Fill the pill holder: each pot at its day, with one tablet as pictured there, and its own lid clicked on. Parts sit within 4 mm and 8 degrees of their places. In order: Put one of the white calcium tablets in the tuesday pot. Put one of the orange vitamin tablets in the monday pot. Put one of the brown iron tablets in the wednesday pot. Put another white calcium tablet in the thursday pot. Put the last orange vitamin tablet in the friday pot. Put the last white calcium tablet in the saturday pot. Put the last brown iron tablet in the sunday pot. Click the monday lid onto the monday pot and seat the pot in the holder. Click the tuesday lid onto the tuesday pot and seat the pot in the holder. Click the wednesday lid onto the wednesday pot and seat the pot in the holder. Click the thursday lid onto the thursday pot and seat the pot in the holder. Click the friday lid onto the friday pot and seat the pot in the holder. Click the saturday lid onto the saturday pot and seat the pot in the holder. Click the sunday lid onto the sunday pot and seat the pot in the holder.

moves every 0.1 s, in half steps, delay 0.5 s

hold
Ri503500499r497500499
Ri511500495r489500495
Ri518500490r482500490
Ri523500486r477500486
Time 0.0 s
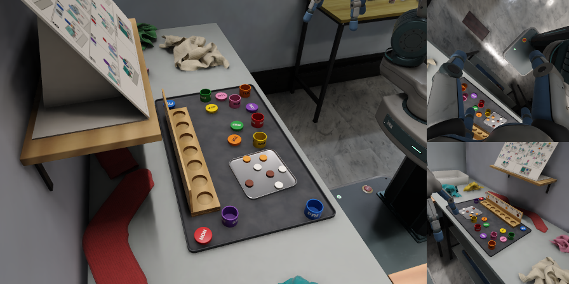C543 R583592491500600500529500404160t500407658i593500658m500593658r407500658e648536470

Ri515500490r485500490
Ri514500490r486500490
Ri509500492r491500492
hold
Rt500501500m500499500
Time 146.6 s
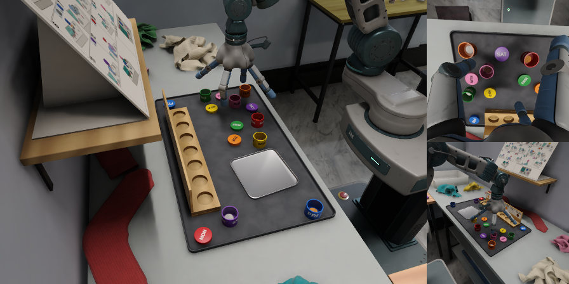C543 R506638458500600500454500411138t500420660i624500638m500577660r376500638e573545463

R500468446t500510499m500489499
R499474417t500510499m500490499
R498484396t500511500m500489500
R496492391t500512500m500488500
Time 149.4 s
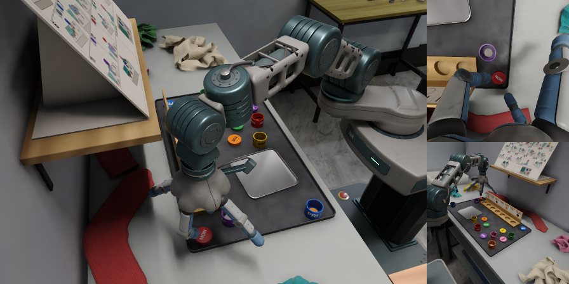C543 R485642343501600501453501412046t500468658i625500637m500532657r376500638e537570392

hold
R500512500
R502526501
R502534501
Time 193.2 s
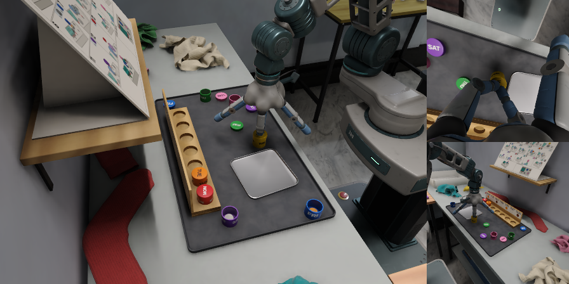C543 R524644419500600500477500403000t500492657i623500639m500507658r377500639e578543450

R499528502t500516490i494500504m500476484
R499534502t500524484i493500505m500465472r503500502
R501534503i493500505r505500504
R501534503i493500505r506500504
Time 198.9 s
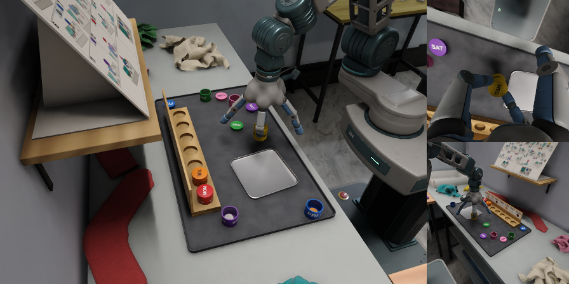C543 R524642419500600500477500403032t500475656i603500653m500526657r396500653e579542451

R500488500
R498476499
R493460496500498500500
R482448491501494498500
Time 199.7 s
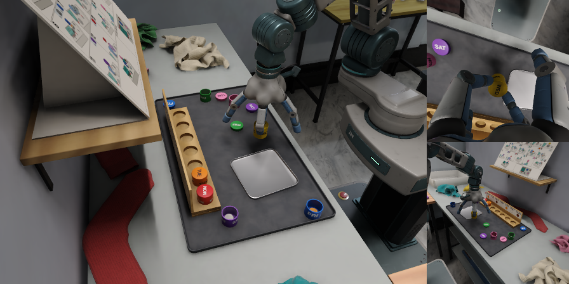C543 R524639419500600500477500403032t500475656i597500656m500526657r401500655e580541451

R413494450500494500500e419532451
R411502450e420532449
R409508449e419536447
R414514453e423540449
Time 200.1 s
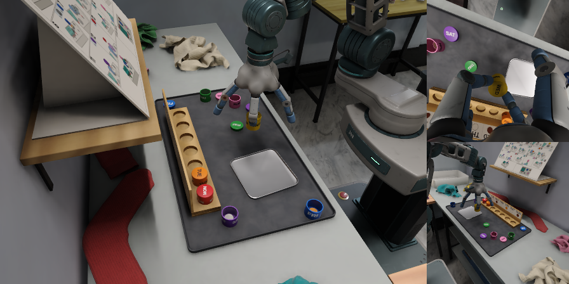C543 R516628415500600500483500401032t500475656i597500656m500526657r401500655e576541449

R423530458e430542452
R435542464501500503500e444544459
R458542477
R480536490
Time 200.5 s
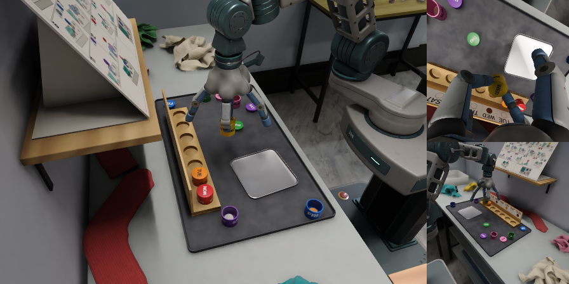C543 R497626404501600500488500401032t500475656i597500656m500526657r401500655e559548439

R495524497
R500514500
hold
hold
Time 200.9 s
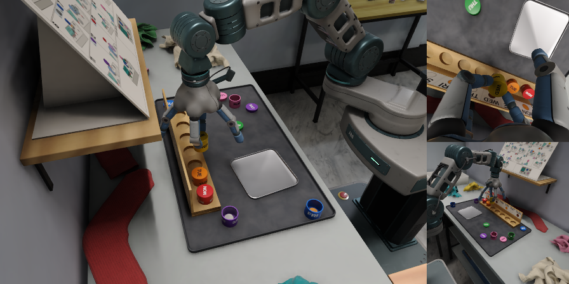C543 R481631395501600500488500401032t500475656i597500656m500526657r401500655e544557429

hold
R500508500
R500518500
R500524500
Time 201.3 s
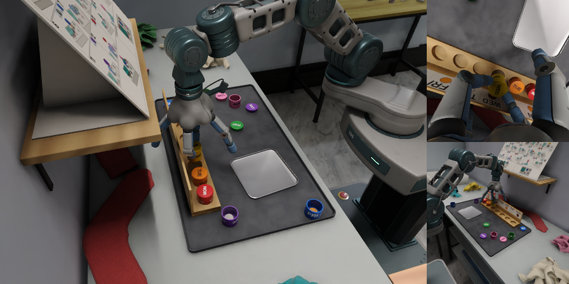C543 R478637394500600500488500401032t500475656i597500656m500526657r401500655e541560427

R500524500
R500524500
R500522500
R500518500
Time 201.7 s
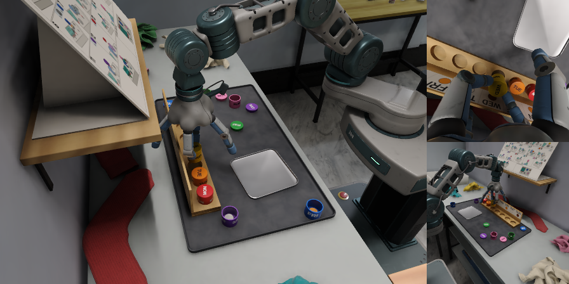C543 R478638394500600500488500401032t500475656i597500656m500526657r401500655e541560427

R500514500
R500514500
R500512500t500520490m500463477r501500501
R500508500
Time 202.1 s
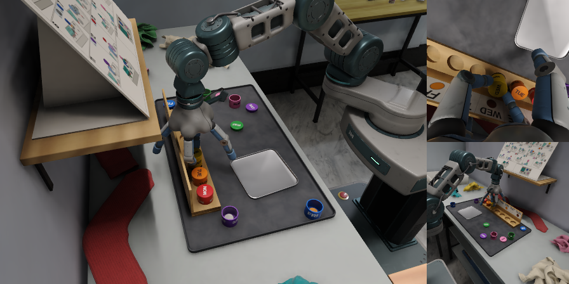C543 R478643394500600500488500401032t500475656i597500656m500526657r401500655e540561427

hold
hold
R500502500t500511496m500480491
R500500500500498500500t500501500m500501500
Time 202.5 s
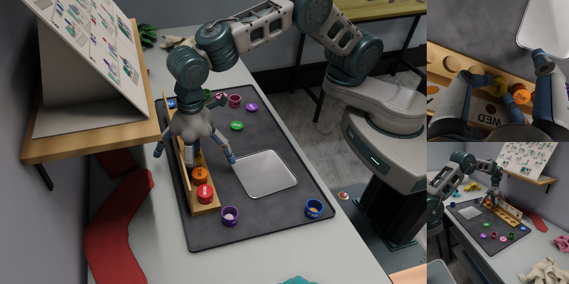C543 R478647394500600500488500401032t500475656i597500656m500526657r402500655e540563427

Rt500498500m500502500
Rt500496500m500504500
R502502501m500503500
hold
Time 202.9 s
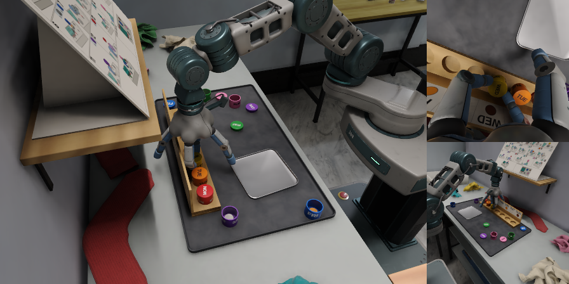C543 R478647394500600500488500401032t500474656i597500656m500525657r402500656e540563427

Ri503500498m500503500r496500498
R499496502i505500498r495500497
R499482502
R502460501
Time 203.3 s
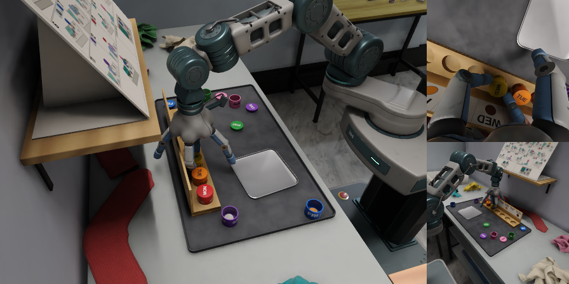C543 R478647394500600500489500401039t500471657i597500656m500529657r402500656e540563427

R506432505t500499500i511500493m500501500r488500493
R512414517500498500500t500498500i514500491r486500491
R527418540i514500490r486500490
R544438564501498498500t500499501i512500491r489500491
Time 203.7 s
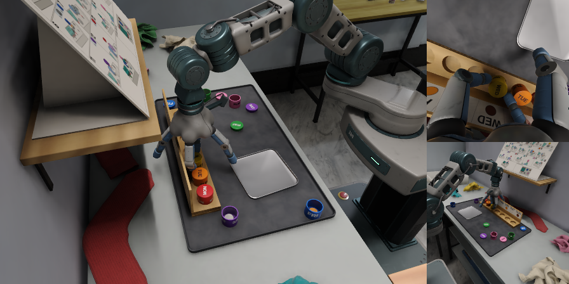C543 R478646394500600500489500401043t500469657i601500654m500532657r399500654e540563427

R558466582501498498500t500499501i509500493r491500493e563466562
R563488589500498500500i506500495r494500495e569470568
R566498593500498500500i504500497e570474566
R564500592e569470559
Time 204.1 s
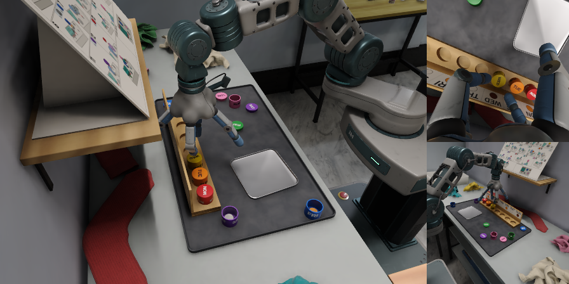C543 R480632396500600500490500401046t500468657i612500648m500533657r387500647e543557429

R563512589499498497500r499500499e567474555
R559526585499496497500e558482549
R547554568e537496534
R533576545501498498500
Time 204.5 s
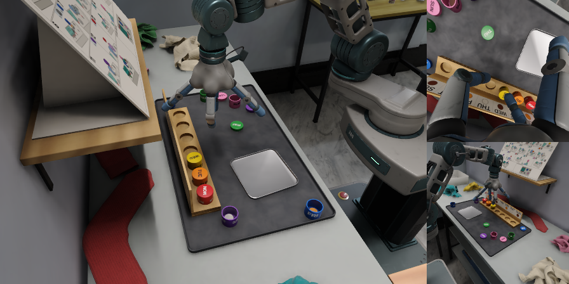C543 R492625414499600500491500400047t500467658i623500639m500533657r377500639e556550441

R516574521
R506554510
R501534503
R500518500
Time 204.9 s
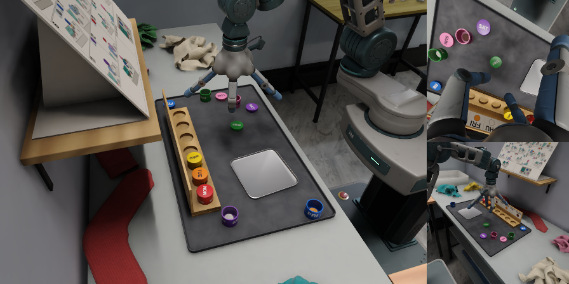C543 R505629433499600499493499400047t500467658i624500638m500533657r376500638e570544453

hold
hold
hold
R498514499
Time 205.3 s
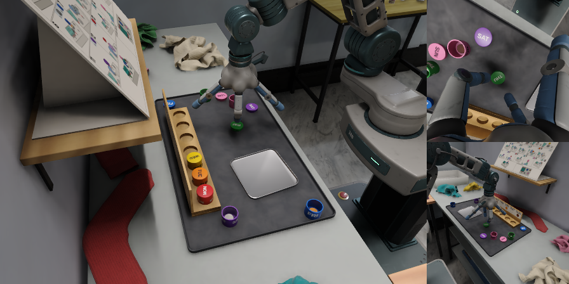C543 R509643437500600500494500400047t500467658i624500638m500533657r376500638e571546455

R498532499
R500544500
R500544500
R500532500
R500516500
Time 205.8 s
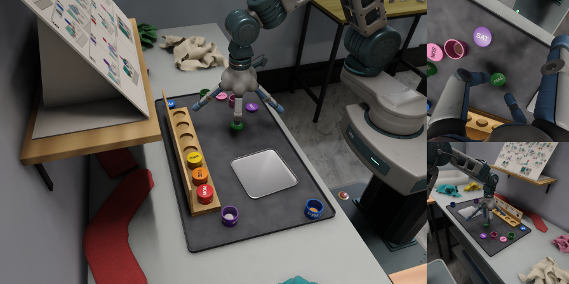C543 R508645437500600500494500400047t500467658i624500638m500533657r376500638e570546455

hold
R500500500
hold
hold
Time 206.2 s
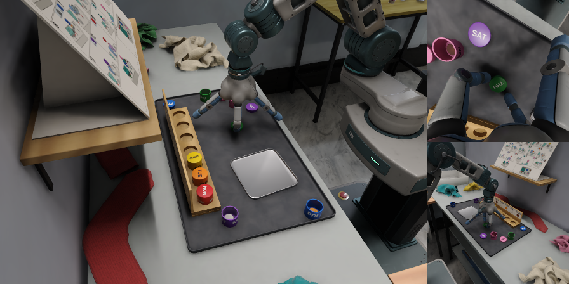C543 R508653437501600500494500400047t500467658i624500638m500533657r376500638e567549454

R500502500t500505500m500496500
hold
Rt500506500m500496500
Rt500506500m500496500
Rt500505500m500496500
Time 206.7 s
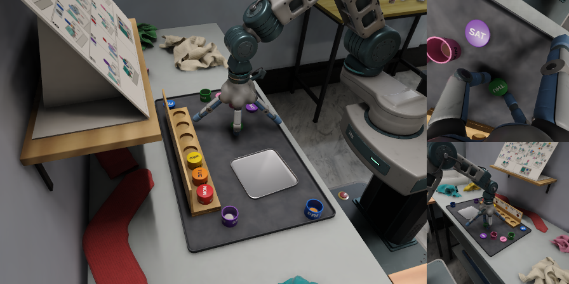C543 R508655437500600500494500400047t500467658i624500638m500533657r376500638e566549454

Rt500501499m500499499
R500490500t500509495i498500502m500485493r502500502
R500476500t500518490i495500504m500472485r505500504
R495458506500498500500t500524487i493500506m500464479r507500506
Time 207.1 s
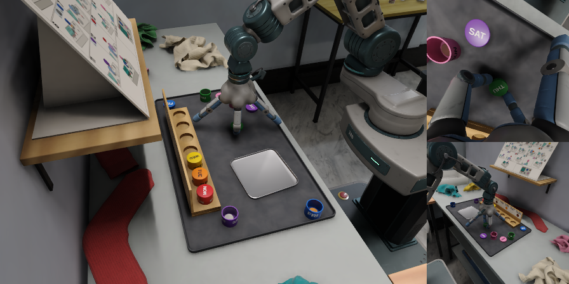C543 R508655437500600500494500400037t500472658i624500638m500529657r376500638e566549454

R488448519t500522488i493500506r507500506
R473448540500496500500i493500505r507500505
R461456561500494500500t500521489i493500505r507500505
R451470576500494500500i493500505r507500505e480514528
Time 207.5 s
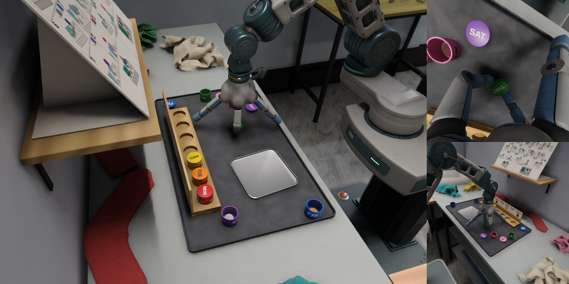C543 R508654437500600500494500400033t500475657i623500639m500528657r377500639e566549454

R447484581i493500505r507500505e472520529
R447496585502496501500i493500505r507500505e463528529
R446500583502494501500i494500504r506500504e460528527
R448504579500494500500i497500502r503500502
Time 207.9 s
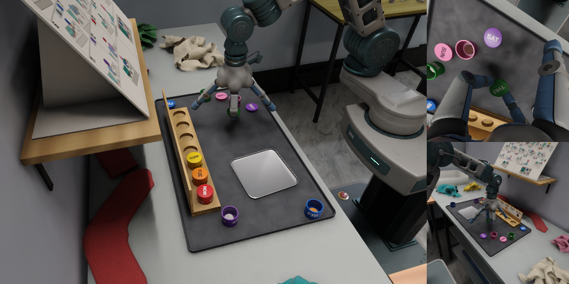C543 R504643443500600500496500400032t500476656i615500646m500527657r385500646e568547456

R454506571m500465479r500500499
R465506554502498501500
R476506535i501500499r501500500
R488506516r505500503
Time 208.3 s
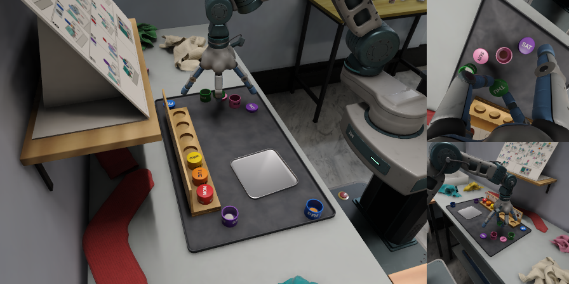C543 R493640460500600500500500400032t500476656i607500652m500527657r393500652e562551462

R496506509i500500499r507500504
Ri497500501
Ri495500502r502500501
Ri494500503r501500500
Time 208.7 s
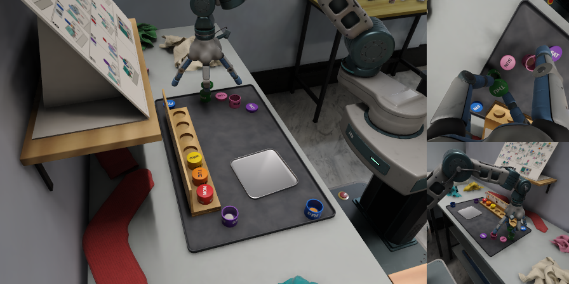C543 R484641474501600500503500400032t500476656i605500653m500527657r395500652e554556468

hold
hold
R500510500i498500501r501500500
R500520500
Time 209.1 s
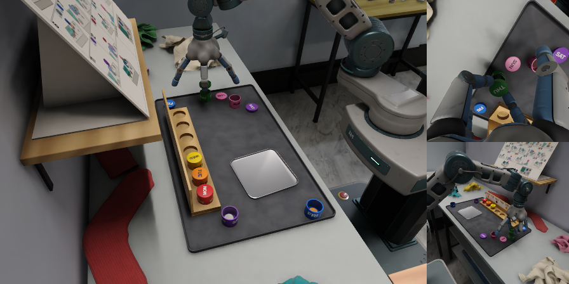C543 R483642475500600500503500400032t500476656i604500653m500527657r401500655e552558468

R499522502
R500520500
R500516500
R500514500
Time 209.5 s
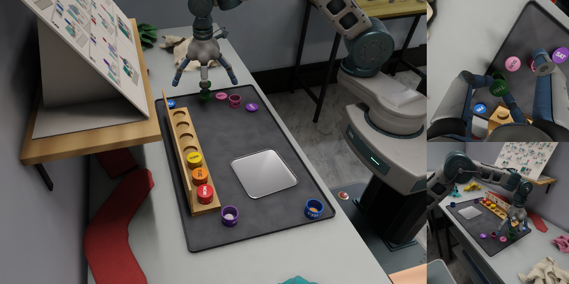C543 R483642475500600500503500400032t500476656i599500655m500527657r402500655e552558468

R502514501
R502516501
R500520500
R500530500
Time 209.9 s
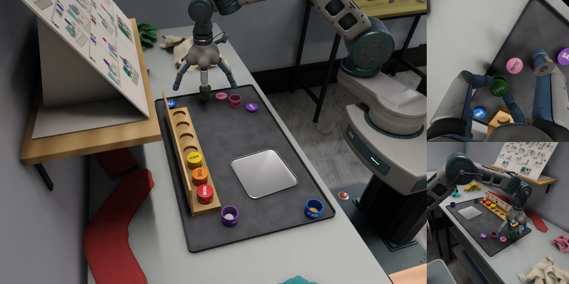C543 R483647475500600500503500400032t500476656i598500655m500527657r403500656e551559468

R500532500
R500530500
R500530500
R500528500
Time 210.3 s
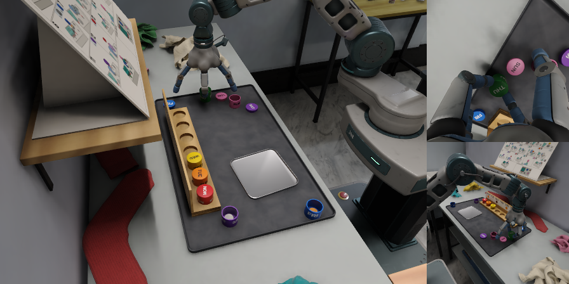C543 R483649476500600500503500400032t500476656i598500655m500527656r403500656e551560469

R500514500
R500500500
R500484500
R500468500500500500500
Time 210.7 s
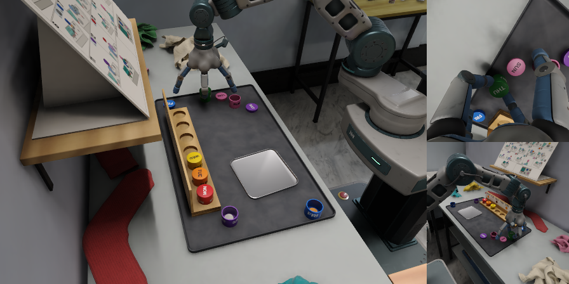C543 R483650476499600500503500400032t500476655i598500655m500527656r403500656e550560469

R500460500
R500464500
R500476500
R500486500
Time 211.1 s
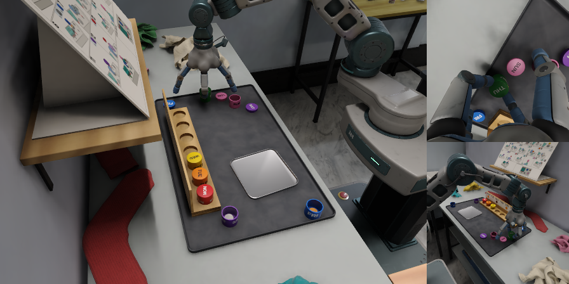C543 R483649476500600500503500400032t500476656i598500656m500527656r403500656e551560469

R500494500
hold
hold
R501490498
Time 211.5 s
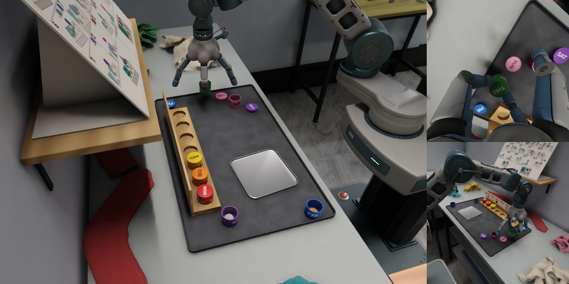C543 R483642476500600500503500400032t500476656i598500656m500527656r403500656e552557468

R499476497
R499456488500502500500
R497444474e510490489
R493446445500504500500
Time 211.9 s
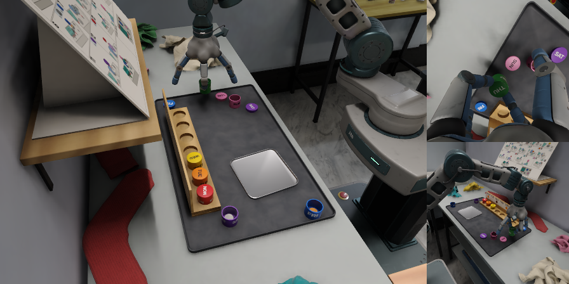C543 R483641476500600500503500400032t500476656i598500656m500527656r403500656e552557468

R489456419500506500500
R484472401501506498500
R486484397501506498500
R486494397500506500500
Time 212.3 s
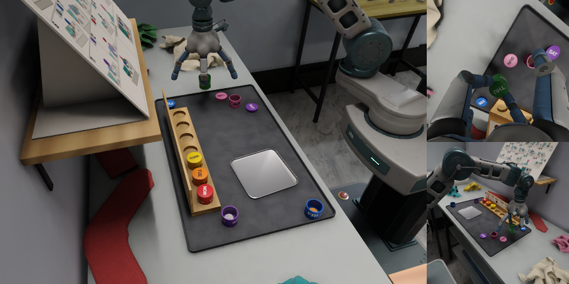C543 R483634474500600500502500400032t500476656i598500656m500527656r403500656e553555467

R487498395498506499500
R486500393498504499500
R485502395500504500500e478510449
R487506395500506500500e474518449
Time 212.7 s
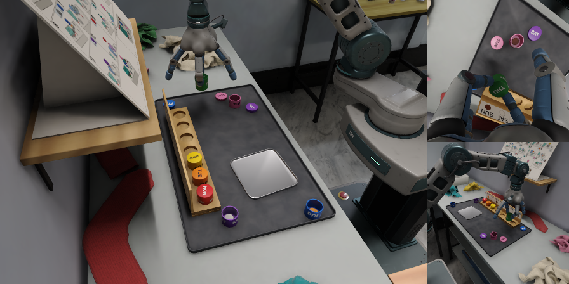C543 R481626456500600501498501400032t500476656i598500656m500527656r403500655e553553460

R486514397499506502500
R486526406499504502500
R489538419500504500500
R493542445
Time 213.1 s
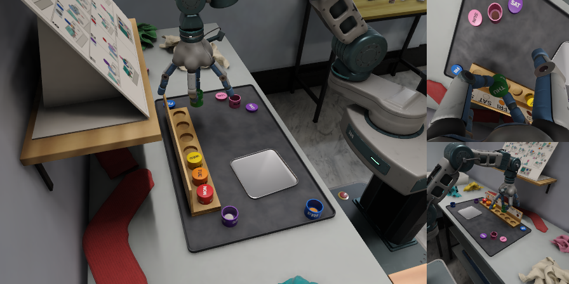C543 R478625434500600500494500400032t500476656i598500656m500527656r403500655e549553450

R496538471497502501500
R500526491
R498514499
R500506500500500500500
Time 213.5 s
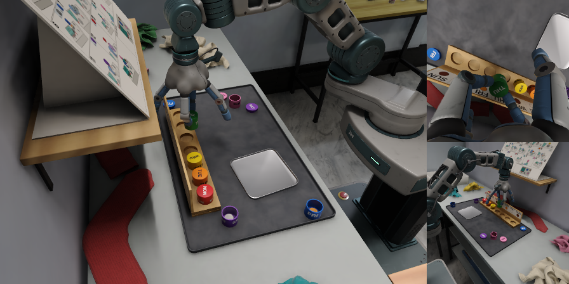C543 R475629413500600500490500401032t500476656i598500656m500527656r403500655e543556438

hold
hold
hold
R502508501
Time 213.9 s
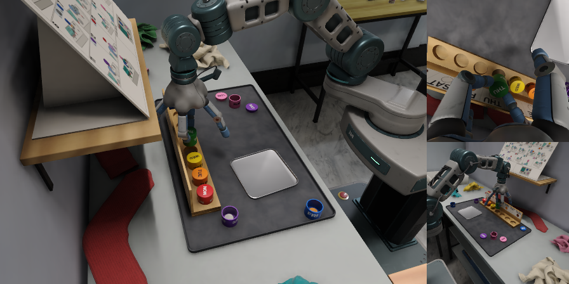C543 R474636408500600500488500401032t500476656i598500656m500527656r403500655e541559434

R502518501
R502524501
R499526502
R499522502
R500520500
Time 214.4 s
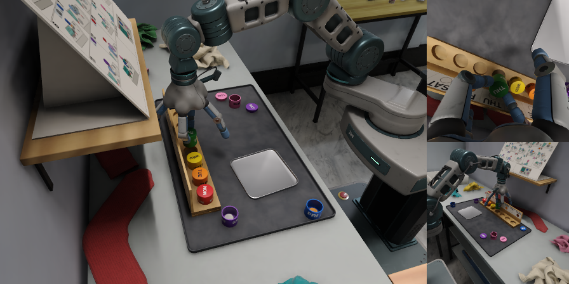C543 R474637408500600500488500401032t500476656i598500656m500527656r403500655e540559434

R501518498
R500516500
R500514500
R500512500
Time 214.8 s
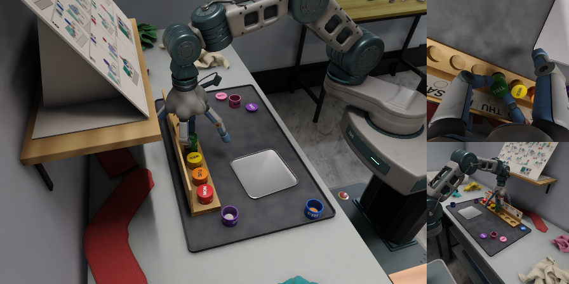C543 R475641408500600500488500401032t500476656i598500656m500527656r403500655e540560434

hold
R500502500
hold
hold
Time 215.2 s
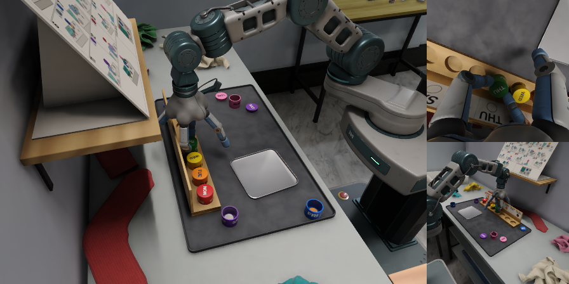C543 R475645408500600500488500401032t500476656i598500656m500527656r403500655e539562434

R500500500t500511495m500481492
R500498500500502500500t500501500m500501500
Rt500498500m500502500
R499500502t500496500m500503500
R501500503t500496500m500502500
Rt500496500i502500499m500502500r498500499
